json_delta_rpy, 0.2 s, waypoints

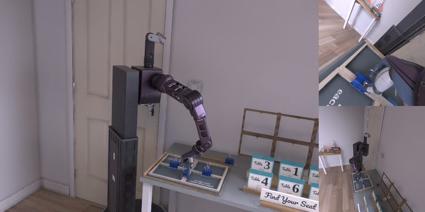R 117 -417 66, 0 -1 -100, -63 77 -1, 3, tips 16 24 100, 16 41 92, 5 37 55, -8 34 49, -18 34 45. Base. Camera -768 -1685 838, 46 85 -26, 89 -46 6

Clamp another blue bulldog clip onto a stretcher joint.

{"arm": {"position": {"x": -0.1, "y": 0.3, "z": -1.8}, "rotation": {"roll": 0.6, "pitch": 0.1, "yaw": 1.0}, "grip": 0.09, "thumb": {"thumb_x": -3.0, "thumb_y": -4.0, "thumb_z": 3.0}, "index": {"index_x": 1.0, "index_y": -6.0, "index_z": -4.0}, "middle": {"middle_x": 0.0, "middle_y": 1.0, "middle_z": -1.0}, "ring": {"ring_x": 0.0, "ring_y": 1.0, "ring_z": -1.0}, "little": {"little_x": 0.0, "little_y": 0.9, "little_z": -1.3}}}
